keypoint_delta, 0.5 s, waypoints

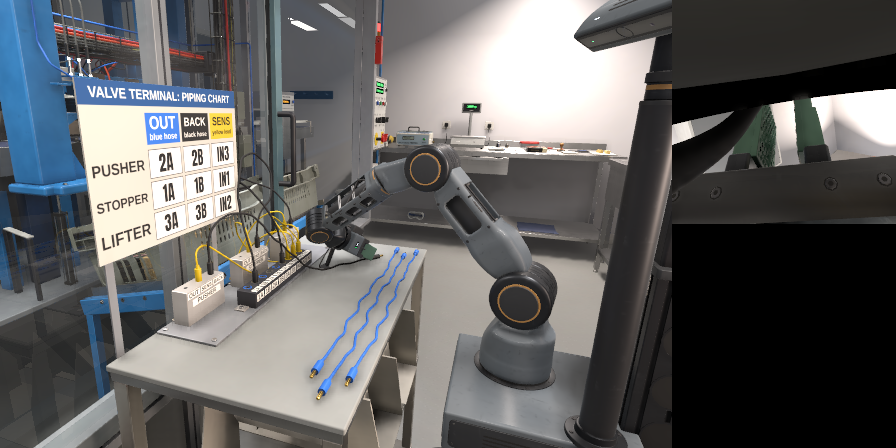R 95 381 1133, 71 52 47, -55 0 83, 19. Base. Camera 408, 0 26 97, 100 -1 0

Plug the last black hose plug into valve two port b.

R516505506 B500500500
